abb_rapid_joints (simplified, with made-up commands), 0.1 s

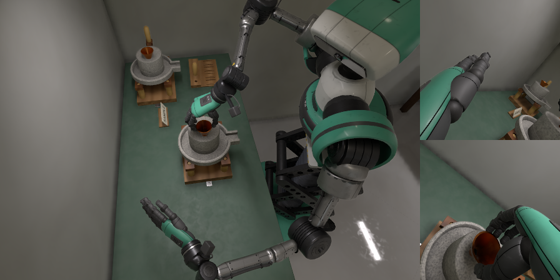R joints 117 15 -101 104 73 -72 78, 457 91 273, -3 -4 -100, 96 28 -4, 52, tips 15 13 125, 21 80 126, 4 80 126, -12 74 121, -28 77 109. L joints 11 33 26 85 110 -76 -1, 492 355 231, 8 -97 -23, -98 -4 -19, 30, tips 55 -104 74, 27 -144 96, 4 -153 102, -18 -145 98, -40 -123 85. Torso joints 260. Base. Camera 354 615 976, 8 -55 -83, -99 -15 0
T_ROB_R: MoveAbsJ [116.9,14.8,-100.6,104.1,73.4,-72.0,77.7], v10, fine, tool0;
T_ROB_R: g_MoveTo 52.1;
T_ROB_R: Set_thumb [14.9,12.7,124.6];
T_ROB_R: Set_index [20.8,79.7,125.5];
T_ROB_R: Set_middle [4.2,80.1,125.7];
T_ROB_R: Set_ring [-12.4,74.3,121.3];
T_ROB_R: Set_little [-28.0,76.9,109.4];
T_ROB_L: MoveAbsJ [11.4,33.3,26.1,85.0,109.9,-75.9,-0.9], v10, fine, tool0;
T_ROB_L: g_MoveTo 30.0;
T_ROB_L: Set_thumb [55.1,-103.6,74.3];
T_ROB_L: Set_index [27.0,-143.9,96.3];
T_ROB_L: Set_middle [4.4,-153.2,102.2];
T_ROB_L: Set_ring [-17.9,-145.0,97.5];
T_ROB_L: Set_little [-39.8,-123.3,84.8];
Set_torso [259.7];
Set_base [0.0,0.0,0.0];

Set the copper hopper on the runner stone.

T_ROB_R: MoveAbsJ [116.7,15.2,-101.2,105.7,71.3,-71.5,79.7], v80, fine, tool0;
T_ROB_R: g_MoveTo 37.3;
T_ROB_R: Set_thumb [15.2,17.2,124.4];
T_ROB_R: Set_index [20.8,77.8,125.4];
T_ROB_R: Set_middle [4.3,78.9,125.5];
T_ROB_R: Set_ring [-12.5,74.8,121.3];
T_ROB_R: Set_little [-27.9,77.0,109.4];
T_ROB_L: MoveAbsJ [11.5,33.3,26.1,85.0,109.9,-75.9,-0.9], v10, fine, tool0;
T_ROB_L: Set_index [27.1,-143.8,96.3];
T_ROB_L: Set_middle [4.4,-153.3,101.4];
T_ROB_L: Set_ring [-17.8,-144.8,97.2];
T_ROB_L: Set_little [-39.9,-123.3,84.7];
Set_base [0.1,0.0,0.0];
